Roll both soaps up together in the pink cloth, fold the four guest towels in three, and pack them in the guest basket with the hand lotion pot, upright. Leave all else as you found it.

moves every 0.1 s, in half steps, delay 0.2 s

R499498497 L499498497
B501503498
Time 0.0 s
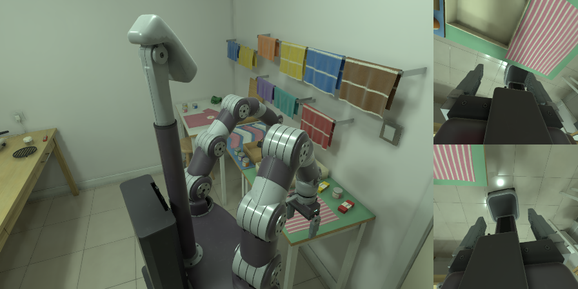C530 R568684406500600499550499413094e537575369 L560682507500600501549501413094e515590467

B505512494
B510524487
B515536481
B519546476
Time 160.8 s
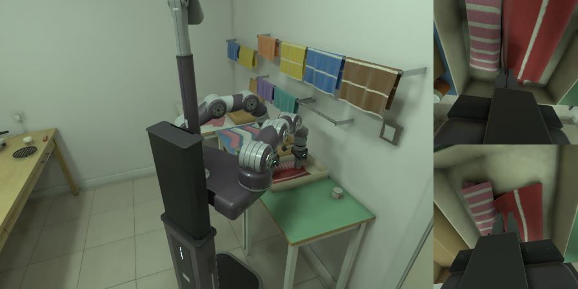C530 R609725551502600501525500403011e575627504 L566726540502600500525500403010e532608528

R497498501
R497496503 L497496501
R497494503 L497496503
R497492503 L496494505
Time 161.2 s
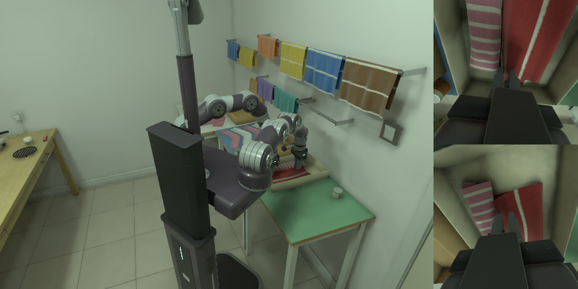C530 R608725551502600500525500403014e575627504 L566725540502600500525500403013e532608528

R497490503500500500503 L496490505500500500503
R496490505 L496488505
R495488507 L495488507
R494488508 L496488509
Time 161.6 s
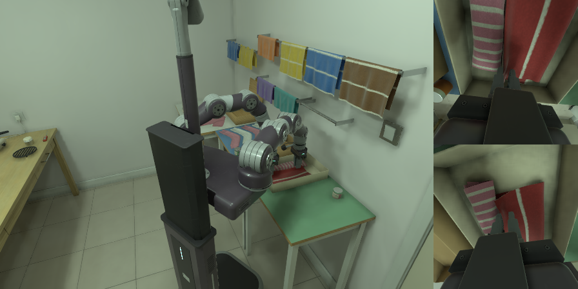C530 R608724552502600500525500403017e574627504 L566724541502600500525499403015e532607529

R494488508 L496488509
R495486507 L494488508
R497482507500500500503 L494484508500500500503
R495476507 L497476507
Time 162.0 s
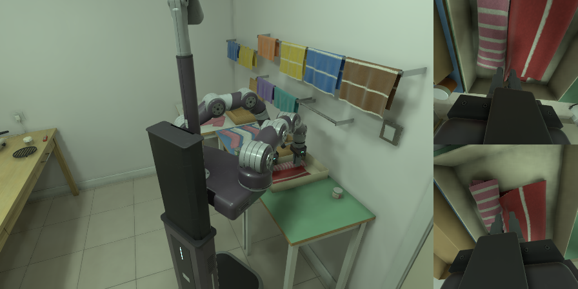C530 R607722554502600500525500403017e574627505 L565722543502600500525499403016e531605530

R495470502500500500507 L498470504500500500505
R496462498 L496464498
R496454494500500500506 L495456496500500500506
R494448489 L496448489
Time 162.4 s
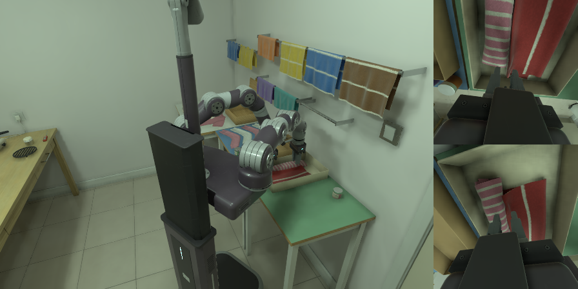C530 R607718555502600500525500403024e573624505 L565718545502600500525499403024e529602530

R494446484 L494446484
R496464489 L494464489
R498484495
L500500500
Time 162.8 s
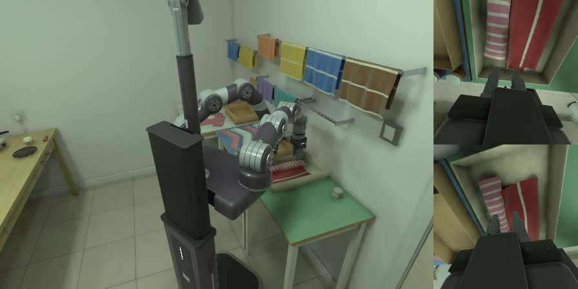C530 R606706554502600501525500403030e572611504 L564707543502600500525499403030e526592528

hold
hold
hold
B498500497
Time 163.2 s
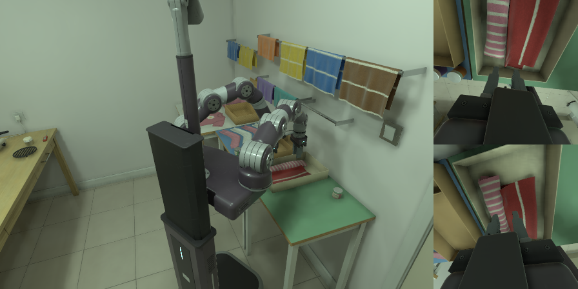C530 R606706553502600500525500403030e573611504 L564706543502600500525499403030e526592528

B492499486
B484498472
B476498458
B469498445
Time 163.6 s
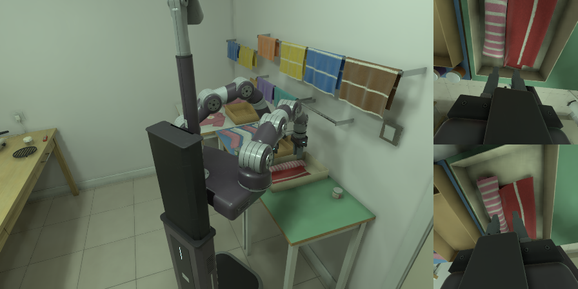C530 R607706551502600500523500403030e572611501 L565707541502600499523499403030e526592526

B463498435
B460498429
B459498427
B459498426
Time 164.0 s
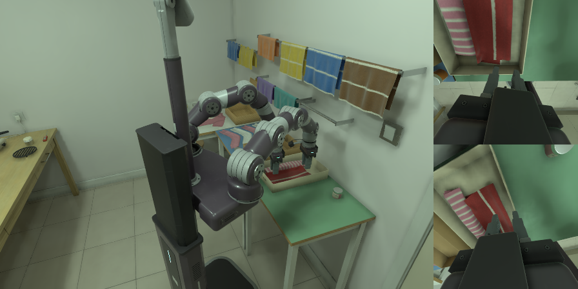C530 R612706516502600500505500400030e568611470 L568706514501600499505499400030e528592504

B460498429
B464498437
B469497446
B476498458
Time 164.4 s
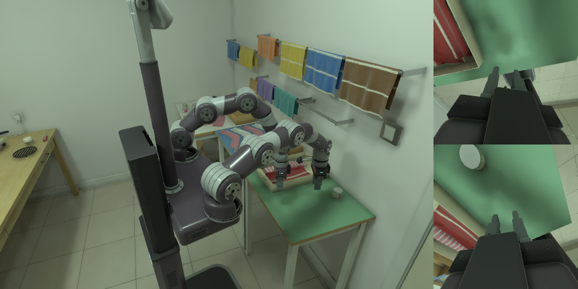C530 R610706480502600500486500401030e560611447 L567706486501600499486500401030e526592487

B485499473
B493499487
hold
hold
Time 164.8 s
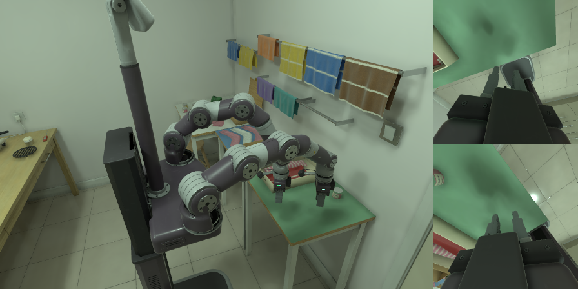C530 R604706455502600500473500404030e551612428 L562706466501600499473500404030e522592472

hold
hold
R493490497502504496500 L498490510500506496500
R493484497505510493503 L500484524500512489500
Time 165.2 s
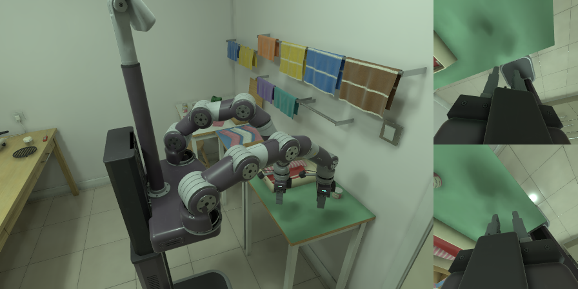C530 R605706455501600499473500404030e551612428 L563707466501600499473499404030e522592472

R493476497507518490500 L503476538501518483500
R491470496508522486500 L506470546503522479503
R490466498511522485500 L507466549503524477500
R490464498513520486500 L509464545506522476500
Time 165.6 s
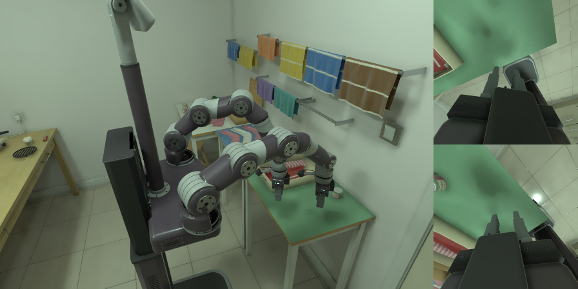C530 R604703454508600503464505407033e548602427 L564703472510599499464502407030e519586477

R493464497514520484500 L510464542508522477500
R497464497514520484504 L512464538509522475504
R497464497514518484500 L513464534509522475500
R496464498514516482500 L515466531510520476500
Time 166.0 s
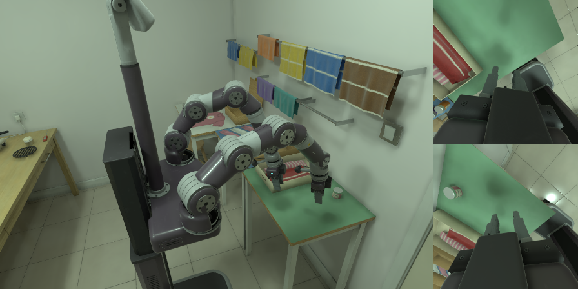C530 R603696454521597510452519414033e543591424 L566695482527596500450514415037e514579482

R496464498516516483500 L517464527512520477500
R498464499516514483504 L516464522513520475503
R498464499516514483500 L516464518513518475500
R498464499517514481500 L517466516515518476500
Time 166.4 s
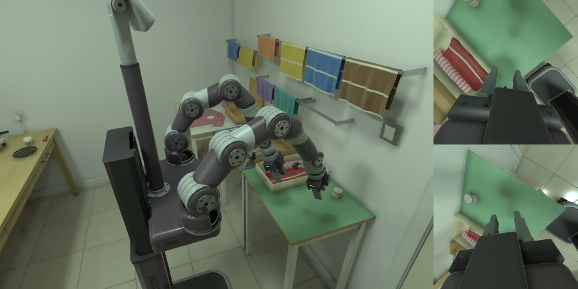C530 R602689453533593516446533422037e540585422 L569689487542591501442528424037e510576485

R500464500517514481500 L519466513517518477500
R500464500517512481503 L519464511517518477504
R501464503519510482500 L520464509518516475500
R503464503520510480500 L518464508518516475500
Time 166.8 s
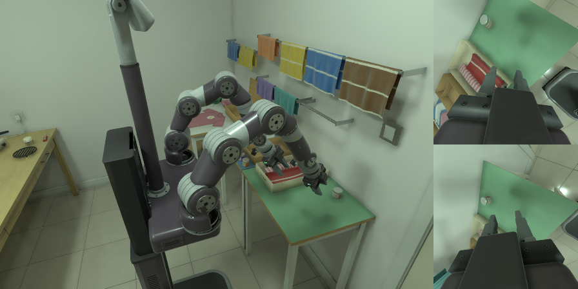C530 R602682453547585524444549433041e535579420 L573682490557582504438546436040e507573486

R503464503520510478500 L518464508518516475500
R504462502520510478504 L520462509518514475503
R505462502522510479500 L520462509519512476500
R505462502522508479500 L520462509519512476500
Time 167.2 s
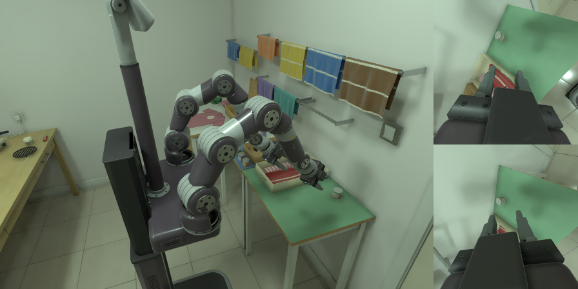C530 R603674454561573531448566446044e531575418 L577674492572570506441564451044e505572486

R507462505523508477500 L520460509520512474500
R507460505523506477504 L521460507520510474504
R508458506522506475500 L523460508521508472500
R507460503522506475500 L523460508519506471500
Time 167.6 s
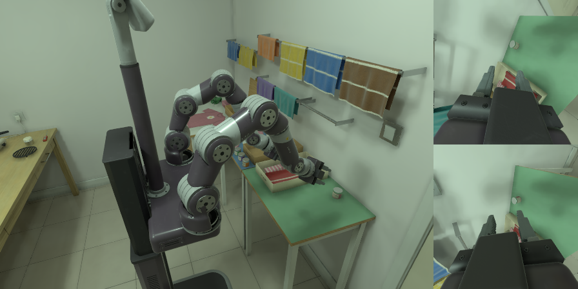C530 R605665455574555538458583463052e529574417 L583665495585553508452582469051e504573487

R509458504522504475500e509508504 L525458509517504470500
R511456505522502475504 L525456509517504472504
R514456504521502472500 L526456509515502472500
R514456504519502471500 L526454509514502469503
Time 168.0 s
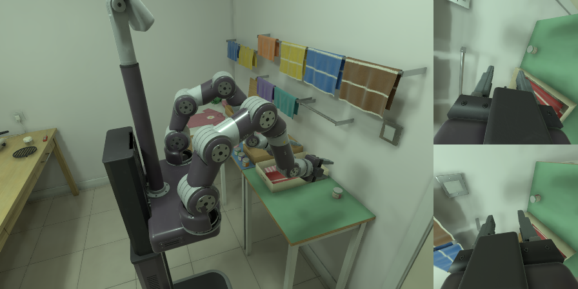C530 R607656456584534543473594479056e529576417 L588656496594533510469594483055e506575488

R514452504519502471500 L529452508513500466500
R517450505518502469505 L531450509510500467500
R519452506517500470500 L531452509510498467500
R521452507517500470500 L530450511508498466505
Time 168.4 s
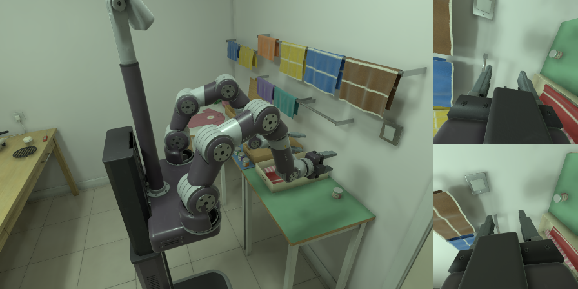C530 R610648457589513545489599492056e531578418 L594648498599513511488599492058e508578488

R524450506517500470500 L531450509508498466500
R524448506517502470504 L531450509508498466500
R526448509516502470500 L533450510509498465500
R528448510516500468500 L535450511508498466500
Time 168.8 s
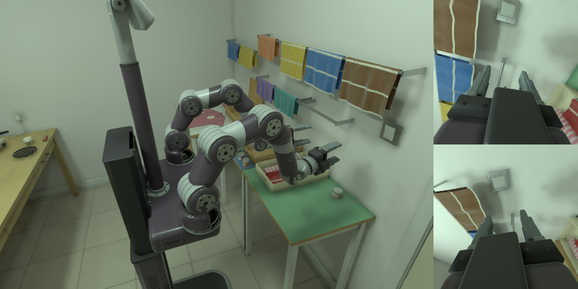C530 R615638459589488544511599504061e534584419 L601638500599489512511599498063e512583489

R533450510516500470500 L536450512506498466500
R535448509516502470500 L541446511506498466503
R541446511516502470500 L546446514504498467500
R544446515514502469500 L550446515504498467500
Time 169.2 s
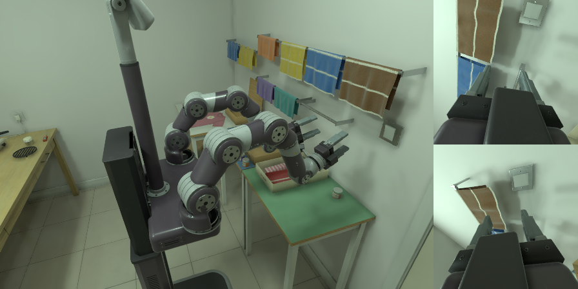C530 R622627461584464541532593516065e539590421 L609627503592464512536593504063e517591491

R546452516512502473500 L548452515504498471500
R544460515510502478500 L542460514504498476500
R536470512507500484500 L533470510501500483500
R525480507504500491500 L523480508500500489500
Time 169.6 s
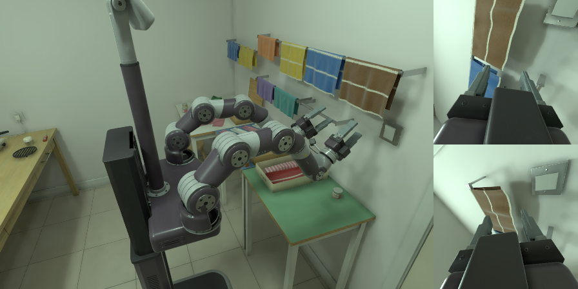C530 R632617464574443535552582524065e545600423 L620617506581443511557582508066e524602492

R512488503502500496500 L510488502
L500494500
hold
hold
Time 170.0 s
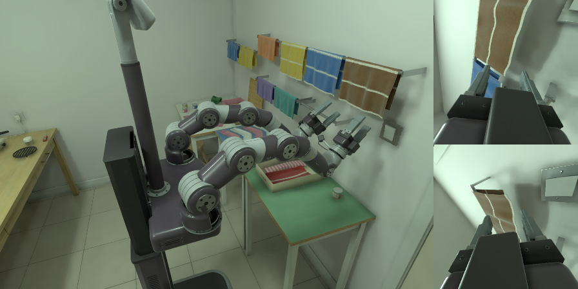C530 R638612466569435533559576527065e548607424 L626612508575435511564576509066e527608493

R512490503 L510490502
R525480507 L522480505
R532476507500502500500 L527474508
R532476507 L527472508
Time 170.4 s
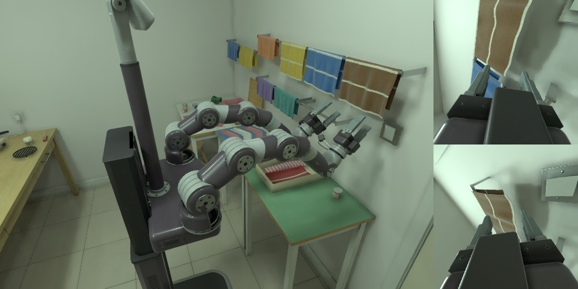C530 R640611466569435533559576527065e549608424 L627611508575435511564576509066e528609493

R529474508 L525472507499498502500
R529474508499500502500 L525472507499498502497
R525478507 L522474505
R520482504499502502500 L515482505
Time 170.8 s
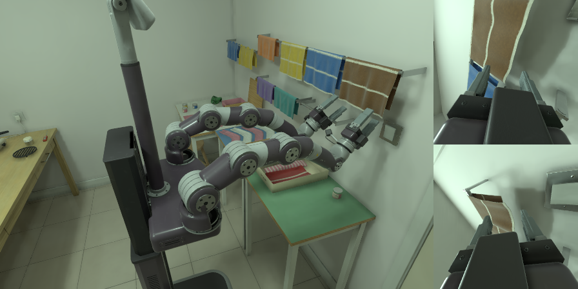C530 R647606468569435532559576527065e551611425 L633606510576436512564576510066e529611494

L506490501
R500494500
hold
R496496498500500500495 L496498498500500500495
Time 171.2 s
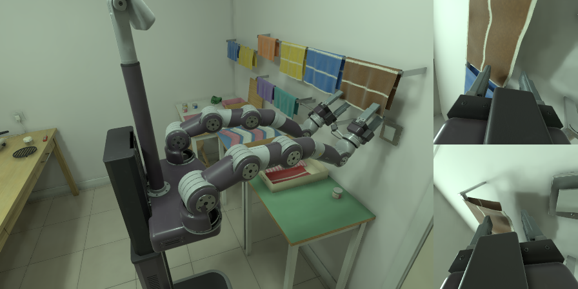C530 R652603470570436532559577526065e552614425 L637603511576436512564577510063e530613494

L498498499
L500498500500500500497
hold
hold
